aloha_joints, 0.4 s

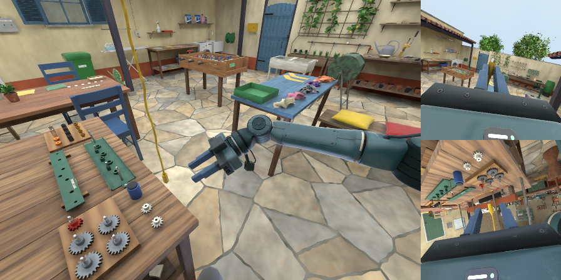R joints 85 33 -93 93 140 -49 110, 438 41 245, -23 83 -50, -96 -27 0, 40. L joints 155 30 -81 65 -100 50 -144, 422 134 973, 88 -36 31, -38 -93 0, 13. Torso joints 484. Base. Head 0 35. Camera 117 0 578, 82 0 -58, 0 -100 0
[2.702, 0.516, -1.419, 1.139, -1.746, 0.875, -2.522, 0.12, 1.478, 0.573, -1.627, 1.615, 2.441, -0.858, 1.926, 0.37, 0.484, 0.000, 0.000, 0.000, -0.002, 0.618]

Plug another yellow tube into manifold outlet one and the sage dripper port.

[2.702, 0.516, -1.419, 1.139, -1.746, 0.875, -2.521, 0.00, 1.491, 0.476, -1.644, 1.603, 2.399, -0.789, 1.995, 0.37, 0.484, 0.000, 0.000, 0.000, -0.003, 0.617]
